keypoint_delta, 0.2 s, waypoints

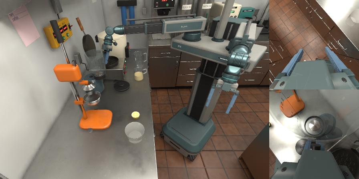R -263 532 1027, -27 92 -29, -71 1 70, 18. L 387 532 496, -22 92 -32, -83 0 57, 80. Camera 796, -3 63 78, 100 5 0

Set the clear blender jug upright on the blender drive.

R464500500477499519506499498 L501500500499500500499500500
